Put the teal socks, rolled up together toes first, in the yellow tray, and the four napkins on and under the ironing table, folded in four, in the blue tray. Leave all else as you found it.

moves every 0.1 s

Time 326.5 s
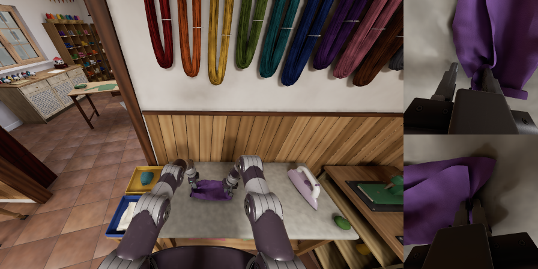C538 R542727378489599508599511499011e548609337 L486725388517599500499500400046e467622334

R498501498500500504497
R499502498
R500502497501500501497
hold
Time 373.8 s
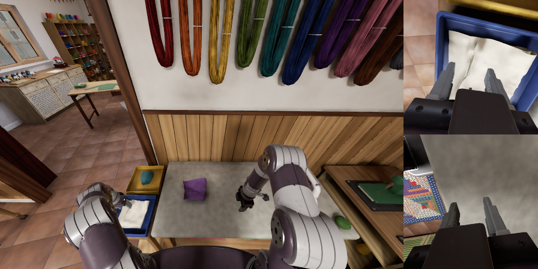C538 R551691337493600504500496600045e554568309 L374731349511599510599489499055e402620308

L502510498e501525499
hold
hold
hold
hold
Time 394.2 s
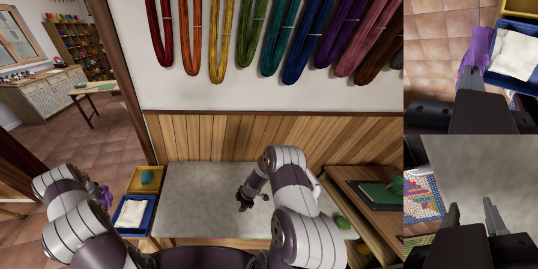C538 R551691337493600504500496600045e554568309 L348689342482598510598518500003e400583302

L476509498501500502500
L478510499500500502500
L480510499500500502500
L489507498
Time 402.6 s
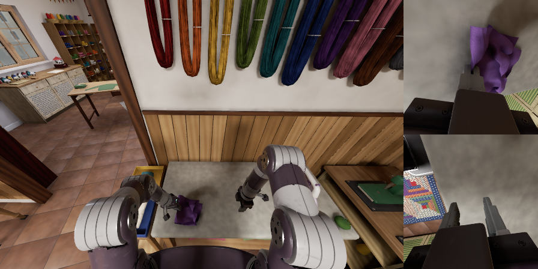C538 R551691336493600504500496600045e553569309 L462721343542591507591458499003e444604309

L486508498500500496500
L486508498500500497500
L488507498500500497500
L493504499
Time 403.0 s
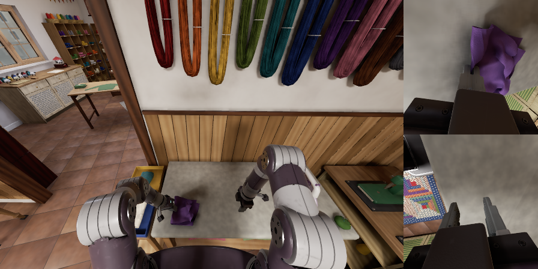C538 R551691336493600504500496600045e553569309 L456724343547588507588453499003e438609310

hold
hold
hold
R483504501500500502494
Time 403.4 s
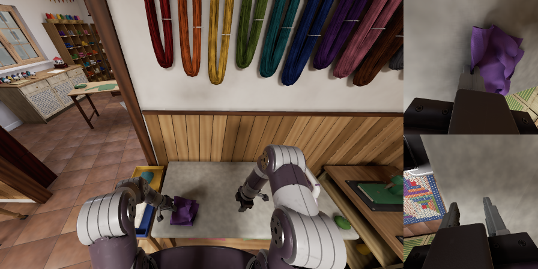C538 R550692337493600504501496600044e553569309 L456724343546588507589454499003e437609310

R464507504499500505488
R457508505499500506500
R457507505499500506494 L501500498
R457507505500500507500
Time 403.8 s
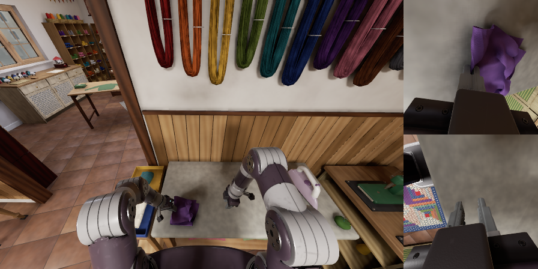C538 R531695340486599502501498600027e544572311 L456724343546588507589453499003e438609310

R457507505499500507494
R458507505499500507500
R457507505499500507494
R456507505500500507500
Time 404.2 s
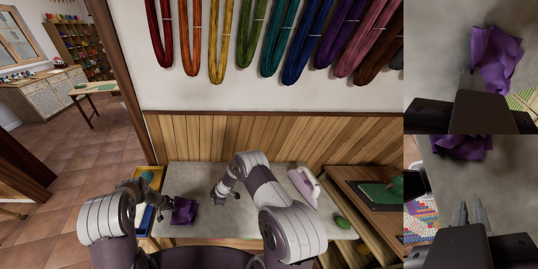C538 R512698343477597500501500600015e535578312 L456724343546588507589454499003e438609310

R457507506500500507496
R460509505500500507500
R463512505500500507500
R465513505500500507500
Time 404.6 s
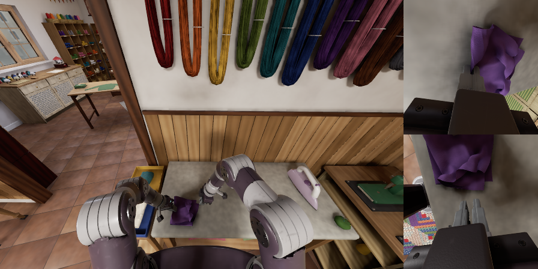C538 R497701346470595500500500600011e527585314 L456724343546588507589454499003e438609310

R465513505500500508496
R466512505501500508500
R465512504501500508495
R465513505501500507500
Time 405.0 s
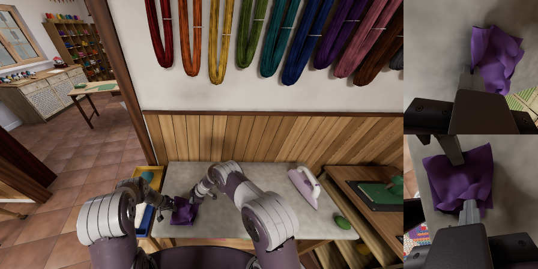C538 R480708349459591500500500600000e521594315 L456724343546588507589454499003e438609310

R467512505500500507500e481526509
R475511502
R485510500501501503500
R489509499
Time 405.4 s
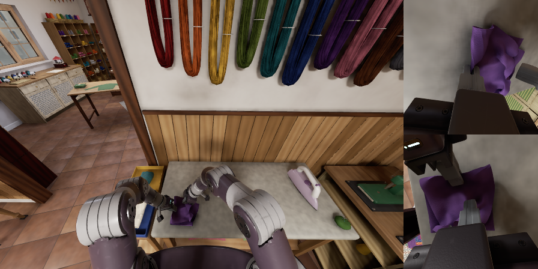C538 R470712351454589500501500600000e515601316 L456724343546588507589453499003e438609309

R490509498
R490509498500500501500
R491508499500500502500
R495505499
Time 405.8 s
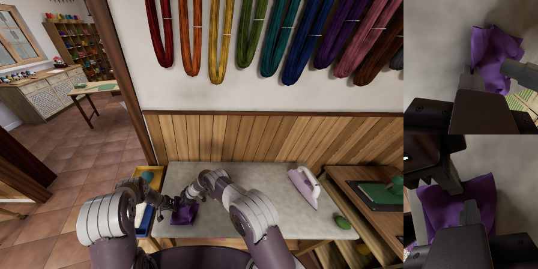C538 R465716351453588500500500600000e513606316 L456724343546588507589454499003e438609310

hold
hold
hold
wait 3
R502499497
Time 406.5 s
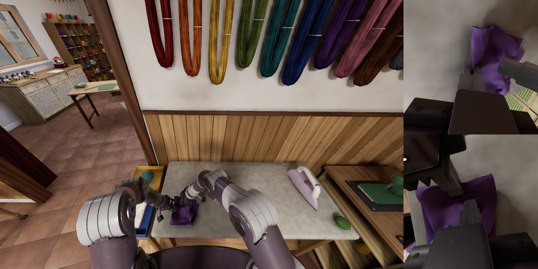C538 R465716351453588500501500600000e513607316 L456724343546588507589453499003e438609310

hold
hold
hold
R501505498
R501510498
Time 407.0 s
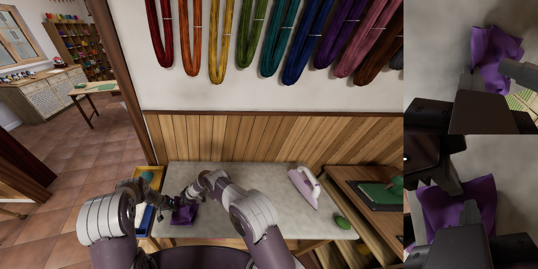C538 R465717351453588500501500600000e512607316 L456724343546588507589454499003e438609310

R501512498
R501511499
R502511498
R502510498501500500500
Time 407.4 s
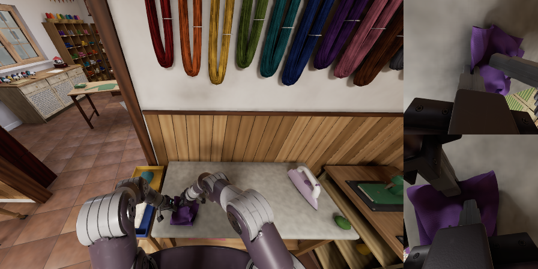C538 R465722351453588500500500600000e512613316 L456724343546588507589454499003e438609310

R502506498
hold
R501500497500500500500
hold
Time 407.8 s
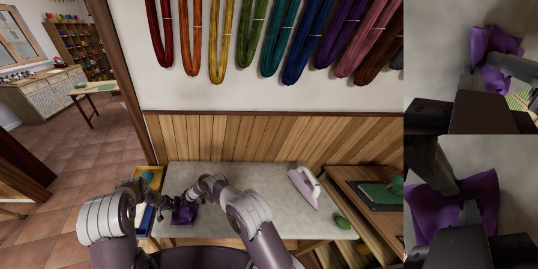C538 R464724352453588500500500600000e512614316 L456724343546588507589454499003e438609310

hold
R502499498
hold
R502500498
hold
R505501498
R509501499
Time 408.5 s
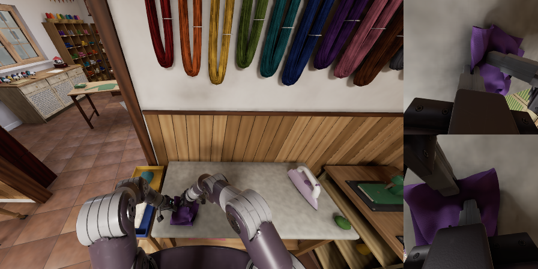C538 R465724352453588500500500600000e512614317 L456724343546588507589453499003e438609310

R511500500
R510500500
R510501499
R510501499
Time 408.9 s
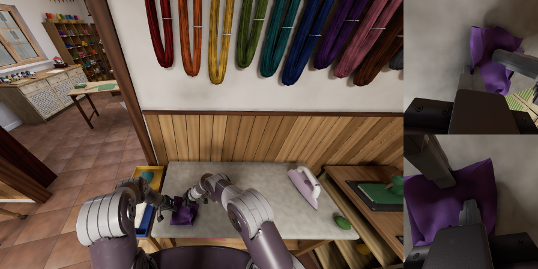C538 R469725353453588500500500600000e515615317 L456724343546588507589453499003e438609310

R510501499
R510501500
R511500500
R511500500
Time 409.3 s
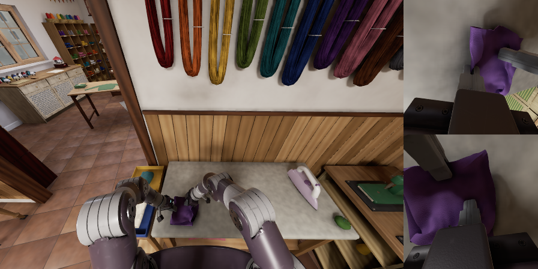C538 R472724354453588500500500600000e517614318 L456724343547588507588453499003e438609310

R511501500
R510501499
R510500499
R511501499
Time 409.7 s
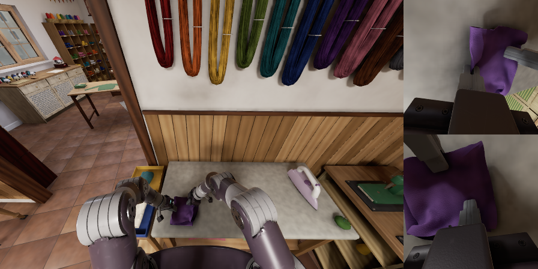C538 R476725355453588500500500600000e519614319 L456724343547588507588453499003e438609310

R511501500
R510500500
R510500500
R510500500
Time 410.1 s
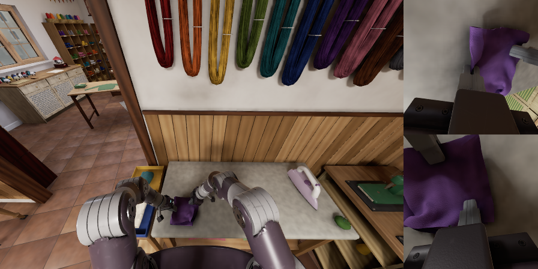C538 R480725355453588500500500600000e522614320 L456724343547588507588453499003e438609310

R510500500
R510501499
R510500500
R510500500
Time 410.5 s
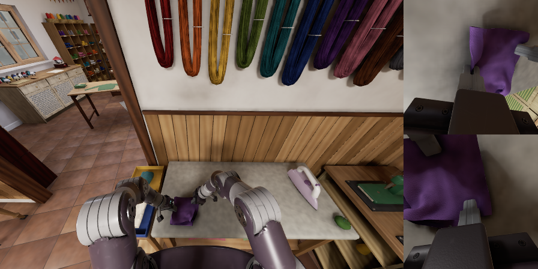C538 R483725356453588500501500600000e524614320 L456724343547588507588453499003e438609310

R510500500
R510500500
R509501500
R508500499
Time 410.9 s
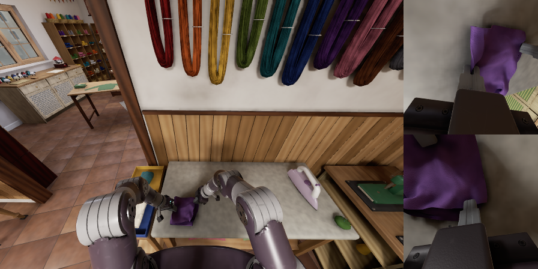C538 R487725357453588500500500600000e526614321 L456724343546588507589454499003e438609310

R506500499
R503500498
hold
hold
hold
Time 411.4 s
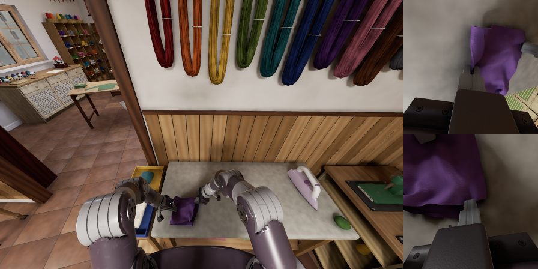C538 R488725357453588500500500600000e527614321 L456724343546588507589454499003e438609310

R503492495
R505485492
R506482490
R506484489
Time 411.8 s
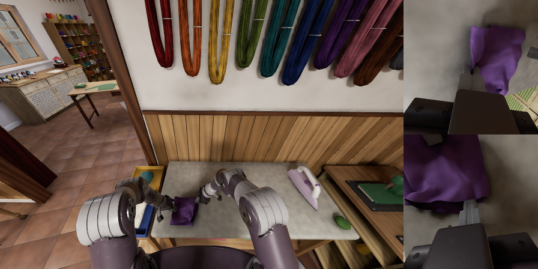C538 R490720355453588501501500600000e528608319 L456724343546588507588453499003e438609309

R502488483
R497494476
R495497472
R495498473
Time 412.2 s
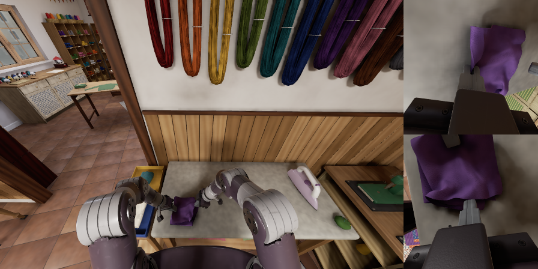C538 R489716347453588501501500600000e527603314 L456724343546588507589453499003e438609310

R495502480
R496507489
R497509493
R498509493
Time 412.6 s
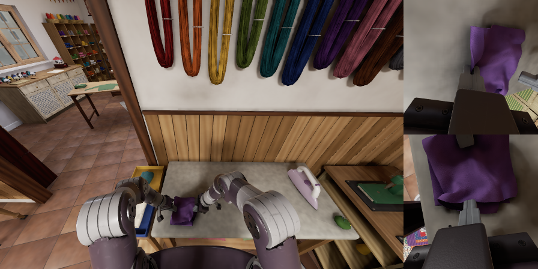C538 R486719342453588500500500600000e525605312 L456724343546588507589454499003e438609310

R498508495
R499508497
R500509499
R501509498
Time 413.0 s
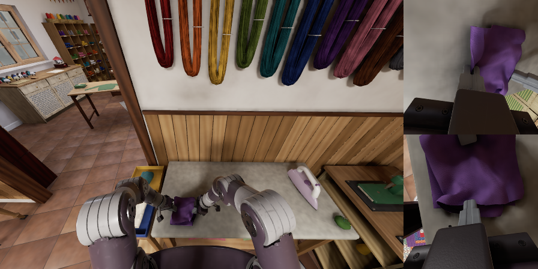C538 R485723341453588500500500600000e525608312 L456724343546588507589454499003e438609310

hold
R502501498
hold
hold
R501500498
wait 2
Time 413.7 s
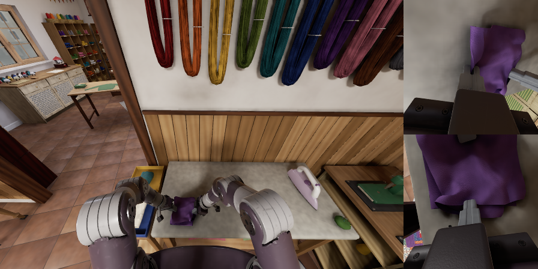C538 R485724341453588500500500600000e525610312 L456724343546588507589454499003e438609310

R502501501
R502501504
R502501506
R502500507
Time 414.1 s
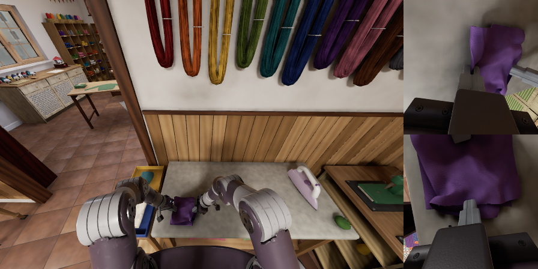C538 R486724344453588500500500600000e525610313 L456724343546588507589454499003e438609310

R503500506
R503500506
R503501506
R502501506
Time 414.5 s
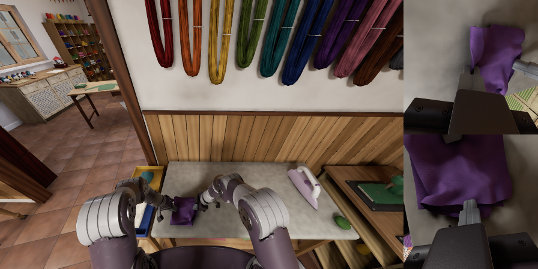C538 R486725347453588500500500600000e525611315 L456724343546588507589454499003e438609310

R502500505
R502500506
R503501506
R503500506
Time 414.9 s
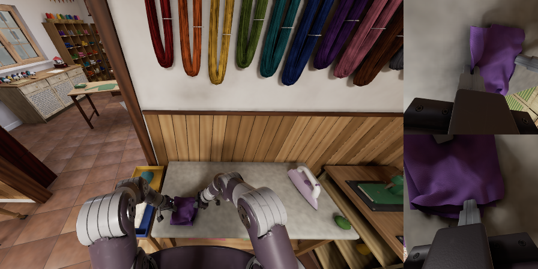C538 R487725351453588500500500600000e526612317 L456724343546588507589454499003e438609310

R503500505
R502500505
hold
R501500500
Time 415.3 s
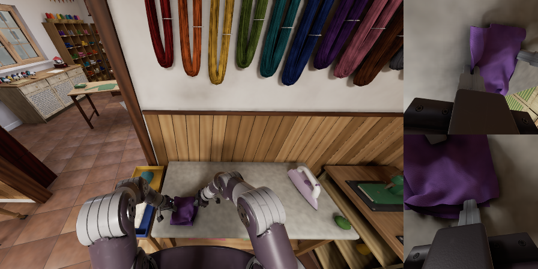C538 R487725353453588500500500600000e526613318 L456724343546588507589454499003e438609310

hold
hold
R505491496 L501499499
R508483496 L500497499
R509480496500500499500 L500496498
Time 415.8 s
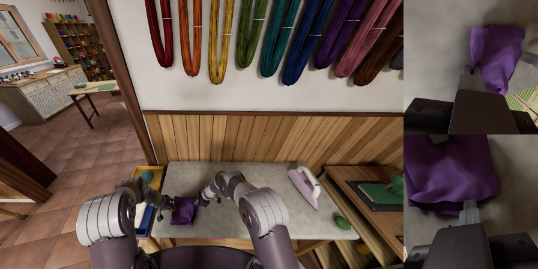C538 R489721353453588501501500600000e527609318 L456724343546588507589454499003e438608309

R510480495500500498510 L499496498
R514481494500500497507 L490494498
R518482492500499496500 L480491498
R521483491500499495506 L475489497500500501500
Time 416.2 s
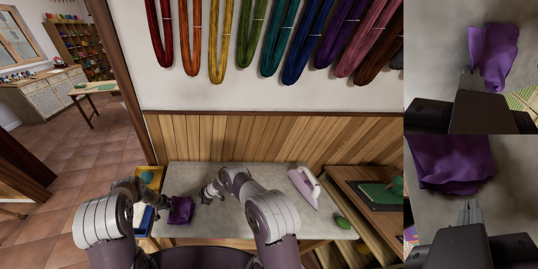C538 R494713351457590501500499600004e529600316 L451721343546588507589453499003e434606309

R521483491500500494511 L475489497500500502500
R521483492499500494500 L476489498500500502500
R522483492499500495505 L475490498500500502500
R524486491500500495500 L475493498500500502500
